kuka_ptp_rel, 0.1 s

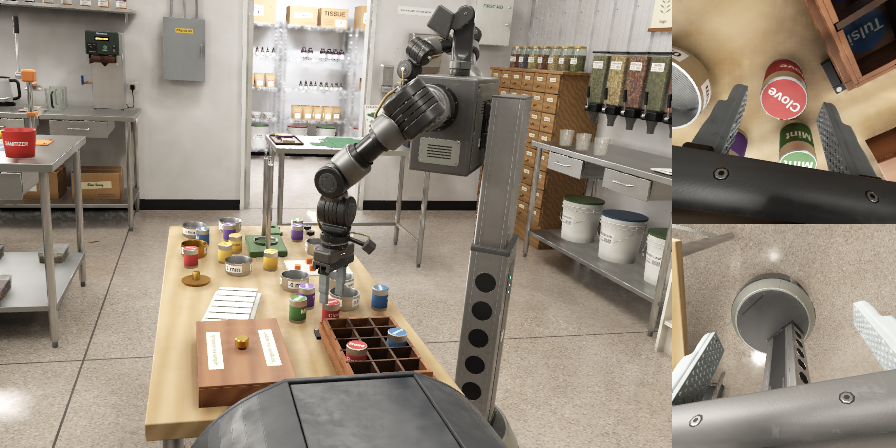R joints 162 56 -143 144 -70 30 -166, 319 -379 383, 0 0 -100, -48 -88 0, 110. L joints 63 106 -108 113 -46 -9 84, 165 617 78, 0 0 -100, 15 99 0, 60. Torso joints 816. Base. Camera -357 1881 625, 37 -89 -26, -92 -40 6

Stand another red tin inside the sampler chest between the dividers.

L: PTP_REL {A1 -0.08, A2 -0.28, A3 -0.35, A4 -0.27, A5 0.44, A6 -0.04, A7 -0.05}
